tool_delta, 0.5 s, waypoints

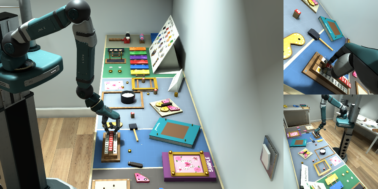R -128 968 1384, 1 99 -15, 100 -1 -3, 6, tips 15 31 124, 16 59 126, 6 44 72. Base. Camera 1017, 1 48 87, 100 -1 0

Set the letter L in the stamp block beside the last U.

R500500499500500500516t500490500i499513500m500500500 B500500500
